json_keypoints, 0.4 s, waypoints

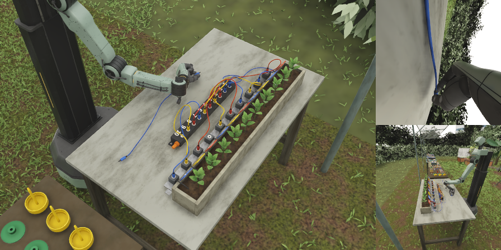R 556 342 834, 27 85 -45, -95 31 3, 1, tips 19 42 148, 21 70 150, 8 53 78, -13 50 69. Base. Camera 1405 -924 2270, -37 52 -77, 81 58 0
{"arm": {"points": [523.9, 239.7, 887.9, 565.8, 338.8, 833.7, 546.2, 345.3, 834.3], "thumb": [19.4, 41.8, 148.0], "index": [21.4, 70.3, 150.1], "middle": [8.2, 52.8, 77.6], "ring": [-13.3, 50.1, 69.0]}, "base": [0.0, 0.0, 0.000]}

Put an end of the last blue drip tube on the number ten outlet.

{"arm": {"points": [524.1, 239.7, 901.8, 565.6, 339.0, 847.9, 546.6, 345.2, 848.4], "thumb": [20.4, 45.7, 147.0], "index": [22.5, 66.4, 149.2], "middle": [8.2, 53.0, 80.1], "ring": [-13.3, 50.2, 71.1]}, "base": [-0.1, 0.0, 0.001]}
